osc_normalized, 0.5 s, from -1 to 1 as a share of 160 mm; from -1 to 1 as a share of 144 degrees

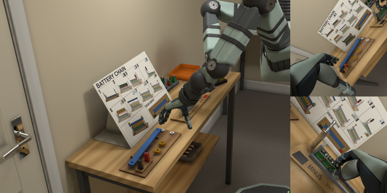R 442 -31 850, 2 0 -100, 97 -25 2, 12, tips 12 26 104, 20 51 105, 5 51 105, -9 36 47. L 411 419 995, 0 0 -100, -94 34 0, 81, tips 13 10 103, 18 -89 104, 3 -89 105, -11 -90 102. Base. Camera 204 1479 1623, 26 -86 -43, -97 -25 -7

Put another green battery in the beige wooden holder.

[0.000, 0.000, 0.000, 0.000, 0.000, -0.003, 0.65, -0.013, -0.121, 0.039, 0.010, 0.064, 0.019, 0.003, 0.062, 0.025, 0.000, 0.000, 0.000, 0.000, 0.000, 0.000, 0.000, 0.000, 0.000, -1.00, 0.000, 0.000, 0.000, 0.000, 0.000, 0.000, 0.000, 0.000, 0.000, 0.000, 0.000, 0.000, 0.000, 0.000, 0.000]
